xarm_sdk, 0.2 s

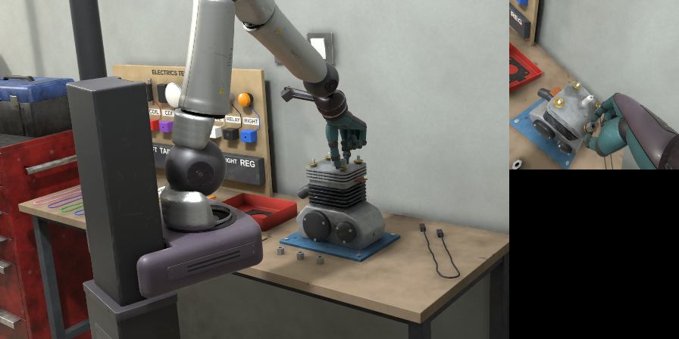R 492 104 1019, -1 -1 -100, 91 42 -1, 15, tips 15 26 124, 15 68 125, 7 43 74, -10 40 66, -21 39 60. Base. Camera -523 -1169 1451, 50 82 -26, 84 -54 -7
arm.set_servo_cartesian([491.7, 104.2, 1019.2, -179.4, 0.2, 114.9])
arm.set_gripper_position(134)
arm.move_thumb(14.9, 25.6, 124.1)
arm.move_index(15.1, 68.1, 125.4)
arm.move_middle(6.6, 43.2, 74.1)
arm.move_ring(-9.7, 40.1, 66.3)
arm.move_little(-21.0, 39.1, 59.8)
base.move(0.0, 0.0, 0.0)

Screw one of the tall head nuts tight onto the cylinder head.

arm.set_servo_cartesian([492.8, 105.0, 1020.5, -179.9, 0.1, 133.4])
arm.set_gripper_position(139)
arm.move_thumb(15.0, 25.1, 124.1)
arm.move_index(15.2, 68.2, 125.6)
arm.move_middle(6.6, 43.4, 73.6)
arm.move_ring(-9.8, 40.2, 65.6)
arm.move_little(-20.7, 39.1, 59.9)
base.move(-0.1, 0.1, 0.0)
